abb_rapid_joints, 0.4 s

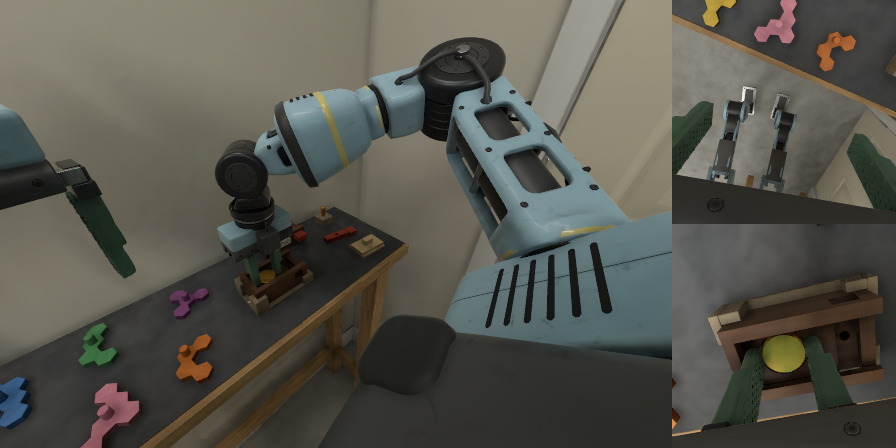R joints -17 136 44 107 114 -69 56, 503 -278 49, 0 0 -100, -17 -99 0, 34. L joints 154 6 -85 83 121 -101 81, 431 -34 250, 0 0 -100, 0 -100 0, 110. Torso joints 334. Base. Camera 190 -72 394, 49 -68 -55, -81 -59 0
T_ROB_R: MoveAbsJ [-17.3,135.5,44.0,106.6,114.2,-69.4,55.8], vmax, fine, tool0;
T_ROB_R: g_MoveTo 33.8;
T_ROB_L: MoveAbsJ [153.6,5.9,-84.9,82.5,120.6,-101.3,81.2], vmax, fine, tool0;
T_ROB_L: g_MoveTo 110.0;
Set_torso [333.8];
Set_base [0.0,0.0,0.0];

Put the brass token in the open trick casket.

T_ROB_R: MoveAbsJ [-17.2,135.5,44.0,106.7,114.2,-69.4,55.8], vmax, fine, tool0;
T_ROB_R: g_MoveTo 48.8;
Set_base [0.0,0.1,0.0];
